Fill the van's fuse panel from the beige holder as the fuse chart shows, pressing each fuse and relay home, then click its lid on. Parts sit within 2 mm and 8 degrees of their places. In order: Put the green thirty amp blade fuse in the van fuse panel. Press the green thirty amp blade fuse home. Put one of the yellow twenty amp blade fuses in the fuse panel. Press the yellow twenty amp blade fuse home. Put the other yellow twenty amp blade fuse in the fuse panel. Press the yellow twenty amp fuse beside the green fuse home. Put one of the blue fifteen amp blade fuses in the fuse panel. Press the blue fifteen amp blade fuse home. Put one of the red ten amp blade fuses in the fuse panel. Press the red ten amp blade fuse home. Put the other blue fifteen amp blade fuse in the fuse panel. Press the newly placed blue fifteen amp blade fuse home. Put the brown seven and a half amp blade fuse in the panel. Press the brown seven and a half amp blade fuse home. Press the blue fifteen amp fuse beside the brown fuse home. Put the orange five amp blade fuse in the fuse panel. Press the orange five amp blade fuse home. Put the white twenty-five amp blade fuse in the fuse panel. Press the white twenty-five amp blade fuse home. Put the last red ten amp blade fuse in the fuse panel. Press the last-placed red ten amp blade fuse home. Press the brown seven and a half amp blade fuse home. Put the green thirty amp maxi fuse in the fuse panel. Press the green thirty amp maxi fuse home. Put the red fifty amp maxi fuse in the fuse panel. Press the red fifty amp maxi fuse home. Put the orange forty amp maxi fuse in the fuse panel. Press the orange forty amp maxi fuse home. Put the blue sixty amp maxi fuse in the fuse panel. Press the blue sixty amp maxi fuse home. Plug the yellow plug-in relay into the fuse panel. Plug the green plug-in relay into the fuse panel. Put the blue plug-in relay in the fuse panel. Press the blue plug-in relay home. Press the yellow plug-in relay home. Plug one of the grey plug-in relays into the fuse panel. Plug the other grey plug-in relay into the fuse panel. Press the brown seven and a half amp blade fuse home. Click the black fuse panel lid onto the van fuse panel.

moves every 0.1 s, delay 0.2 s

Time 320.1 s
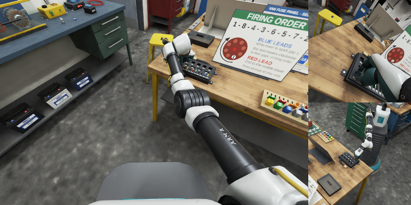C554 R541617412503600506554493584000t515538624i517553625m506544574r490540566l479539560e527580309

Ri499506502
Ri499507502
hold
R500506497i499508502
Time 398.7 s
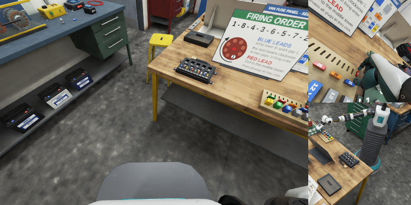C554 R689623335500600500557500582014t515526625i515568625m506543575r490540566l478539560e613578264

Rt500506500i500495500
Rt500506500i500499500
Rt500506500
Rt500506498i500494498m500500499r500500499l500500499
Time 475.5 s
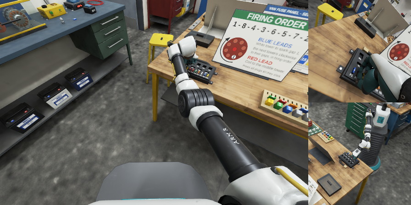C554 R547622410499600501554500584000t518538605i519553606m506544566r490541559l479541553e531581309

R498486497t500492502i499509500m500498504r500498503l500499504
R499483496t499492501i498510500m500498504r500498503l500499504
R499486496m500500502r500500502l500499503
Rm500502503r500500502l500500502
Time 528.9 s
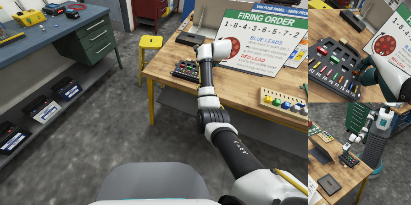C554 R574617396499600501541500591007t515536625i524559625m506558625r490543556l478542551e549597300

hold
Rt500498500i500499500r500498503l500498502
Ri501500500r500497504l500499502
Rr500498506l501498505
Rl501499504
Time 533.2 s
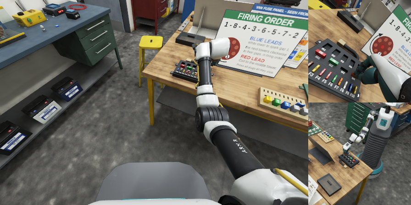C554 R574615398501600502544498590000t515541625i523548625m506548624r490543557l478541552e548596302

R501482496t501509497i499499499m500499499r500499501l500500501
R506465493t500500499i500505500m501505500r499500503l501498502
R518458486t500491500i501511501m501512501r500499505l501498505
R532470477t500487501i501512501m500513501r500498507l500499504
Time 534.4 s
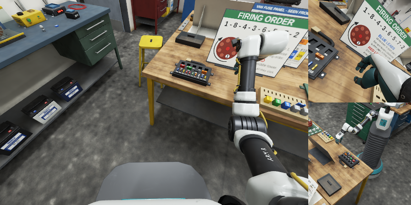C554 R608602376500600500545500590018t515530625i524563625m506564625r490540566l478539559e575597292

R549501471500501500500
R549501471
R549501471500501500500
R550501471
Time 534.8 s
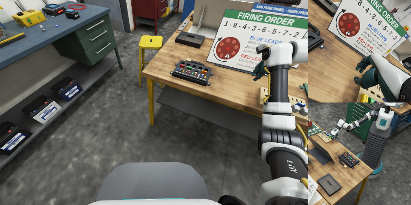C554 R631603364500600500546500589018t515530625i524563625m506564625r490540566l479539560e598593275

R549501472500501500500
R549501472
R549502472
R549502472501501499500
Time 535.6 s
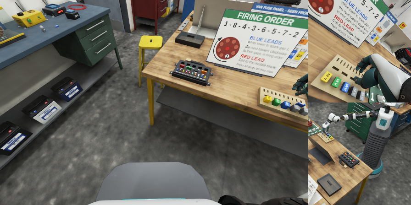C554 R671606343500600500547500588018t515530625i524563625m506564625r490540566l479539560e617575255

R522506488
R512508492
R505507495
R500503497
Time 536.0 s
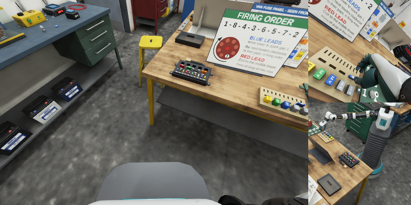C554 R681609338500600500547500588018t515530625i524563625m506564625r490540566l479539560e617574257

hold
hold
hold
hold
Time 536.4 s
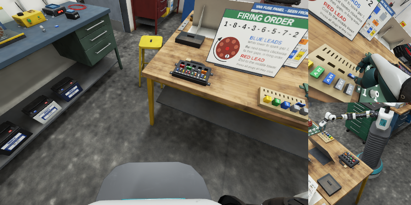C554 R682610337501600500547500588018t515530625i524563625m506564625r490540566l479539560e616575257

hold
hold
R497498498
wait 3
R498507498500501501500
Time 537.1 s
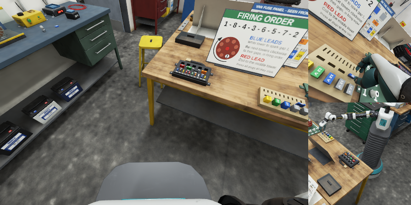C554 R681610337501600500547500588018t515530625i524563625m506564625r490540566l479539560e616575257

R498517498
R498522498
R499519498
R498514498
R498510499
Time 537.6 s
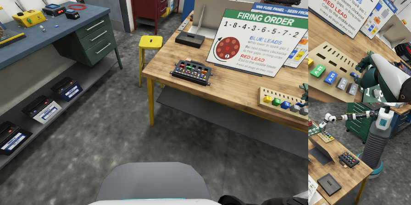C554 R681617337500600500548500588018t515530625i524563625m506564625r490540566l479539560e615577257

hold
hold
hold
Rt500505500i500496500m500495500
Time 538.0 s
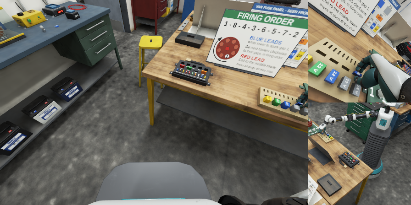C554 R682621337500600500548500588017t515531624i524563625m506564625r490540566l479539560e615579258

hold
R498498498t500505500i500495500m500495500
Rt500505500i500495500m500494500
Rt500505500i500495500
Rt499500500m500499500
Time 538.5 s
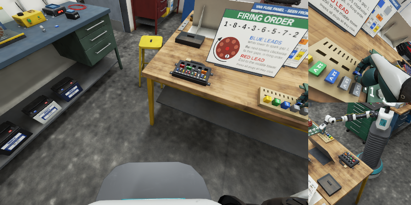C554 R682622337500600500548500588008t515536625i524559625m506559626r490540566l479539560e615579258

Rt500506498i499498499m500497498r500500499
Rt501511496i498497498m500495497r500500497l500500498
Rt502515495i498495498m500494497
Rr500500497l501500497
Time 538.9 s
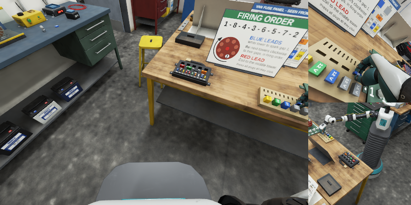C554 R682621337500600500548500588006t515536625i524557626m506557626r490540566l479539560e615579258

Ri499493498m499493497r500500497
Rr500500497l501501498
Rr500500497l500500498
hold
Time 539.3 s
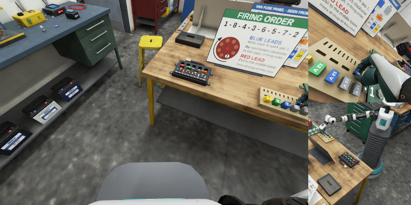C554 R682621337500600500548500588004t515538624i523557625m506557626r490540562l479539556e615579258

Rr500501497l500500498
hold
R498495498r500501498l500501498
R498493498
R498490498t501513496r500501498l500501498
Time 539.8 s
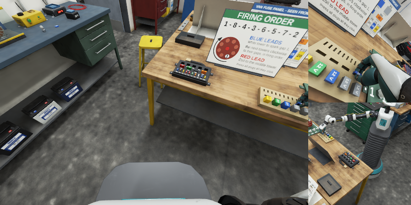C554 R682621337500600500548500588004t515538624i524557625m506557626r490541559l479540554e615579258

R498489498
R498487498
R498485498t501513495r499501499l500501499
R498482498
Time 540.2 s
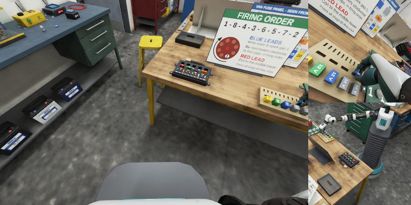C554 R682619337500600500548500588004t515537625i524557625m506557626r490542557l478541551e615578258

R496479499
R487477504
R476478510
R463484516
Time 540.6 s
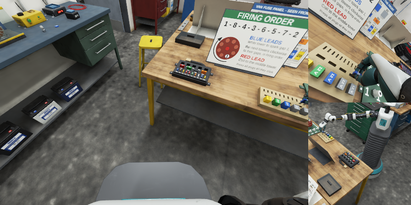C554 R681612338500600500548500588004t515538624i524557626m506557626r490542556l478542551e616575257

R454489520
R449492524500499500500
R448493525
R449494526
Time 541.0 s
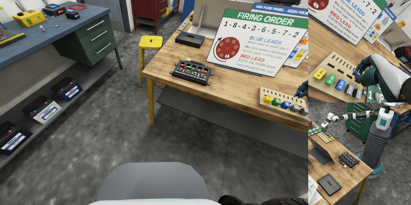C554 R666606345500600500548500588004t515538624i524557626m506557626r490542556l478542551e616578256

R450494526
R449494526500499501500
R449494526
R450494525500499500500
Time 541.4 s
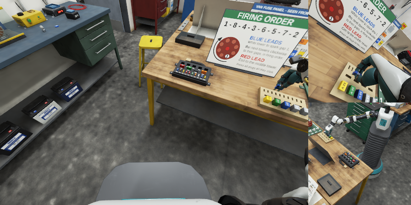C554 R646605356500600500548500588004t515538624i524557626m506557626r490542556l478542551e607588266

R450494525500499500500
R450495526
R449495526500499500500
R449496526
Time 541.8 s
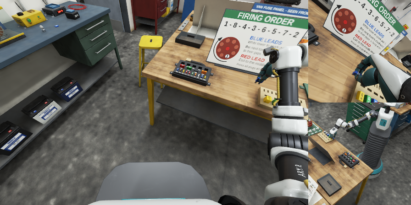C554 R627603366500600500546500589004t515538624i524557626m506557626r490542556l478542551e592595280

R450495526500499500500
R450496526
R450496526500499500500
R450497526
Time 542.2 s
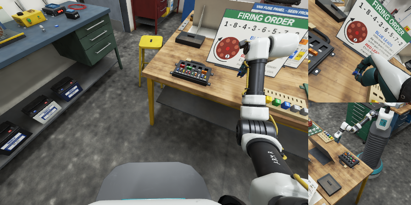C554 R609602375499600500545500589004t515538624i524557626m506557626r490542556l478542551e579597290

R450497526
R449499526
R450500526500499500500
R454502524
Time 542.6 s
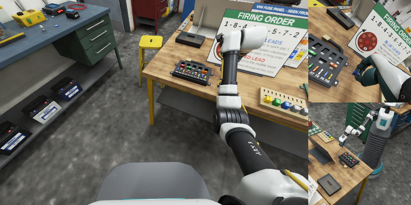C554 R587601388499600500545501589004t515538624i524557626m506557626r490542556l478542551e557594301

R459503521
R466506517t500512496r500501500
R473507513
R482509508
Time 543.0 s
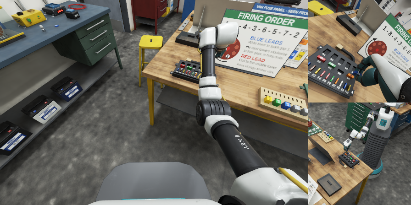C554 R569603397499600499544501590004t515538624i524557626m506557626r490542556l478542551e544589305

R490509504
R496505501
hold
R499498499
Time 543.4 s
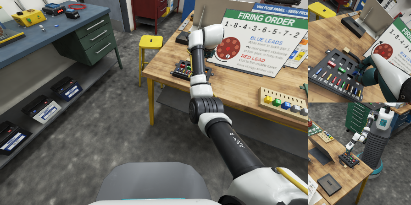C554 R563607401499600499544501590004t515537624i523557625m506557626r490543556l478542551e541588306

R499498499
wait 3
R500498500
hold
R500498499
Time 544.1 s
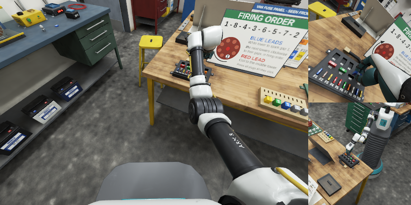C554 R563608401499600500544501590004t515537624i523557625m506557626r490543556l478542551e541588306

hold
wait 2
R499504499501498500500
R499511499501497501500
R499516499
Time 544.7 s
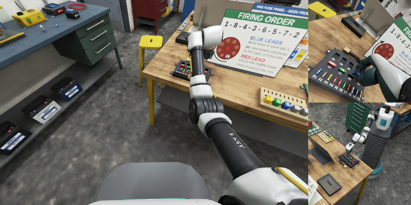C554 R563608401499600500544501590004t515537624i523557625m506557626r490543556l478542551e541588306

R499515499501499501500
R499513499
R499510499
R499507499
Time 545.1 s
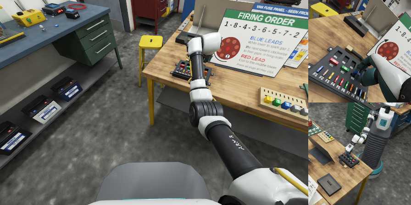C554 R563615401498600501541500591004t515537624i523557625m506557626r490543556l478542551e542592304

R499505498
R499504498
hold
hold
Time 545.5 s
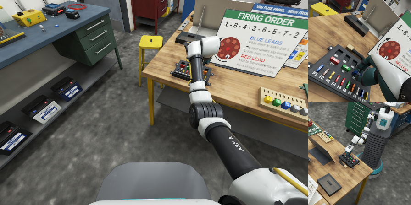C554 R563617402498600502541499591004t515537624i523557625m506556625r490543556l478542551e542593304

R499505499t501519493i498490496m500490495l501500501
R499506498t502524490i498488495m499488494
R499507498
R499506498
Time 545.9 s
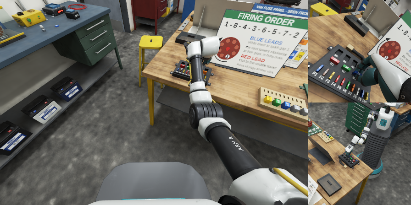C554 R563617402498600502541499591003t515538624i523556625m507556625r490543556l478542551e542593304

hold
hold
R499503498
R499501498
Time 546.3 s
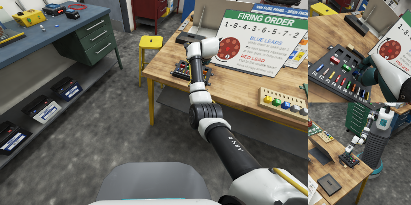C554 R563618402498600502541499591003t515538624i524556625m505556625r490543556l478542551e542593304

R499499498
R499498498t502519493i498491497m500491496
Rt500506498i499497499m500497499
R499498498t500499500i500501500m500501500
Rt500497500i500503500m500503500
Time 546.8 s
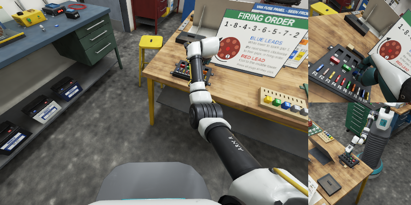C554 R563617401498600501541500591004t515538624i524556625m505556625r490543556l478542551e542593303

Rt500497500i500503500m500503500
hold
Rr500499501l500499501
Rt500499500m500501500r500500503l500500503
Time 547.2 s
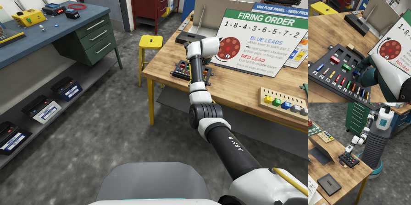C554 R563617401498600501541500591011t515534624i524560625m505559626r490543556l478542551e542593303

Rm501501500r500498506l500499504
Ri500501500r500499503l500499503
Rr500497504l501497504
Rr500499505l501498503
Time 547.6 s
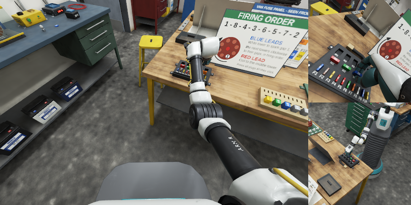C554 R563617401498600501541500591012t515533624i524560625m506560626r490541561l478541555e542593303

Rl501499503
Rr500500502
R499494499r500500501l500500501
R499487499l500500501
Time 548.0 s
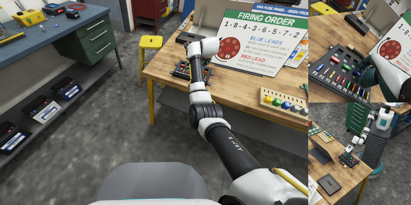C554 R563617401498600501541500591012t515533624i524561625m506561626r490540565l479539559e542593303

R499484499500501499500
R498488498499502498500
R498494498499502497500
R498497498
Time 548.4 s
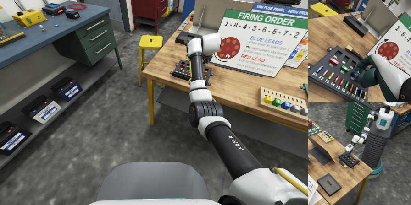C554 R563613401499600501542500591012t515533624i524561625m506561626r490540566l478539559e541592304

hold
hold
Rt500505500i500495500m500494500
hold
Rt500505500i500495500m500494500
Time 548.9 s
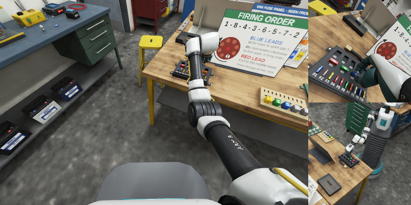C554 R563613401501600500543500590012t515533624i524561625m506561626r490540566l478539559e541591304

Rt500505500i500494500m500494500
Rt500504500i500495500
Rm500499500
R499500499t501505498i499496498m500497498r500500499l501500499
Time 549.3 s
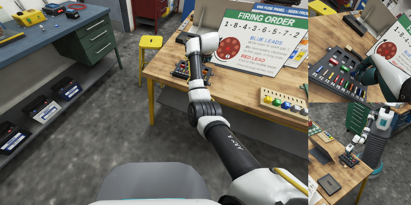C554 R563613401501600500543500590000t515539624i524555626m506553626r490540566l478539559e541591304

R499504499t501510497i499495498m500495497r500500497l501501498
R499507499t501512496i499494498m499493497l501500497
R499508499t500504499i500498500m500497499r500500497l501500497
R499512498r500500497l500500498
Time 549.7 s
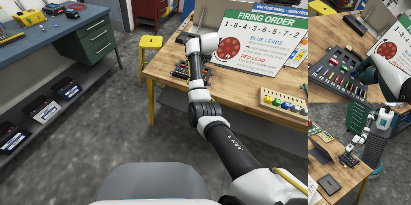C554 R563614401501600500543499590000t515542624i524550625m507550625r490540564l479539558e541592304

R499515498l500501498
R498516498m500499500r500501498
hold
Rt501509497i499499499m499498499r500501500
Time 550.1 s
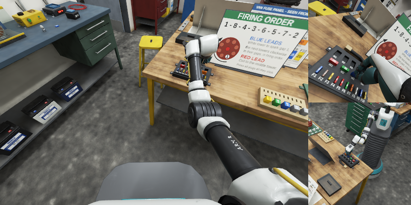C554 R564615402501600502543497590000t515541625i524549625m507549624r490540561l479540555e541592305

Rt501512496i499497499m499496498r500501499l500501499
Rt502513495r500501498l500501498
R499509496t502512496i499497499r500501497
R499500496l500501498
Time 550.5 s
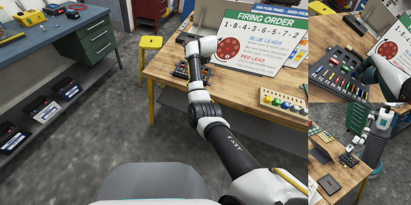C554 R563616402501600502543498590000t514541624i523548625m506549624r490541560l479541554e541592304

R500488496i499498499r500500498
R504473494t501503498i500503500m500503500r500500501l500500501
R510461489t501488500i502514501m501515501r500498503l500500503
R522469478t500479501i501519501m500522501r500499507l500498504
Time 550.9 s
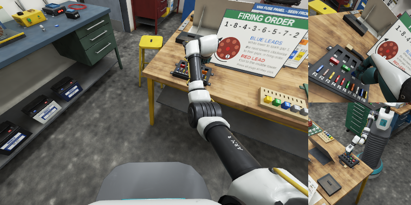C554 R563613401501600500543500590000t515543624i523550625m506550625r490542557l478542552e541591304

R534482469t500479501i500520500m500520500r500500505l501498506
R541494463r500500504l501498504
R542496463l501499503
R540498464t500498500m500501500r500500502
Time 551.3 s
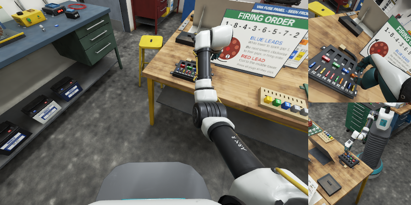C554 R574603392501600501543499590032t515523625i524570626m506572625r490541564l479539558e550596301

R539497465r500500501l500500501
R537497467
R533496470
R527497475
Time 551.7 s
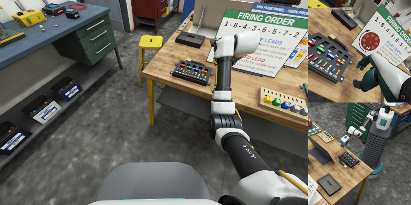C554 R590603378501600501543499590039t515520624i524574625m506574625r490541566l479539560e566602292

R522497479
R516497484
R511497489
R505497494
